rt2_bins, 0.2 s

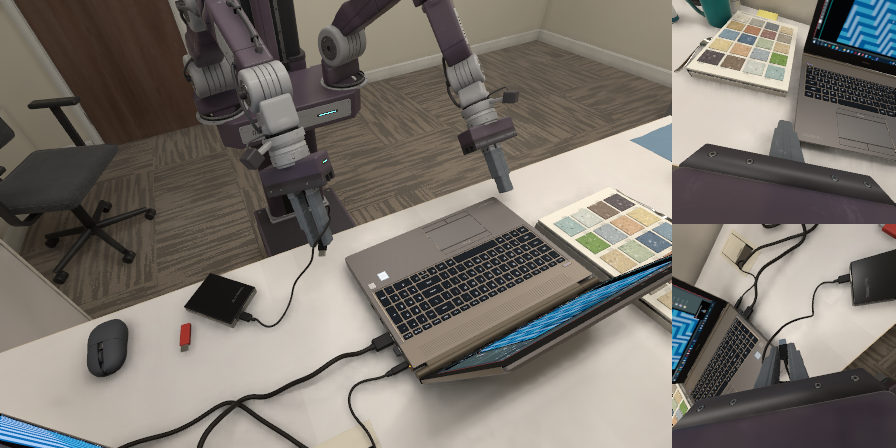R 632 -107 108, 46 6 -88, -53 -78 -34, 15. L 615 332 45, 71 2 -70, 3 -100 1, 0. Camera 1038 -205 555, -67 22 -71, 38 92 -8

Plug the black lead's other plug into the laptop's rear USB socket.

0 134 127 120 99 119 169 254 128 127 116 129 129 129 255
